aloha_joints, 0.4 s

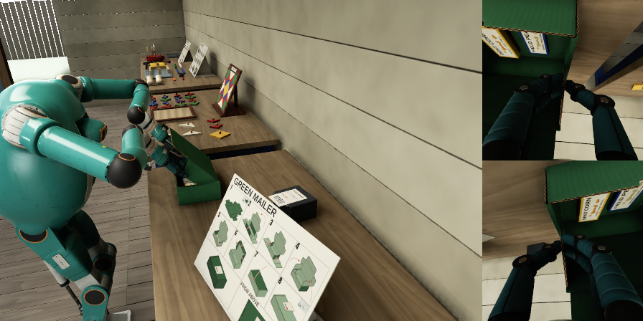R joints 71 49 -71 131 27 -94 8, 465 -106 910, 69 -1 -72, 6 100 5, 0, tips 0 -7 145, 12 6 146, -12 8 146. L joints 76 54 -77 133 29 -90 11, 462 121 913, 69 0 -72, -5 100 -4, 0, tips 0 9 145, 12 -6 146, -12 -6 146. Torso joints 471. Base. Camera 450 -1298 1500, 17 89 -42, 98 -20 -3
[1.333, 0.937, -1.347, 2.317, 0.507, -1.574, 0.200, 0.00, 0.000, 0.009, 0.145, 0.012, -0.006, 0.146, -0.012, -0.006, 0.146, 1.240, 0.855, -1.239, 2.282, 0.468, -1.646, 0.136, 0.00, 0.000, -0.007, 0.145, 0.012, 0.006, 0.146, -0.012, 0.008, 0.146, 0.471, 0.000, 0.000, 0.000]

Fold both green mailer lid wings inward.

[1.331, 0.936, -1.349, 2.312, 0.507, -1.574, 0.196, 0.09, 0.000, 0.017, 0.145, 0.012, -0.014, 0.146, -0.012, -0.015, 0.146, 1.242, 0.854, -1.238, 2.282, 0.471, -1.650, 0.137, 0.00, 0.000, 0.018, 0.130, 0.012, -0.013, 0.136, -0.012, -0.014, 0.135, 0.471, 0.000, 0.000, 0.000]
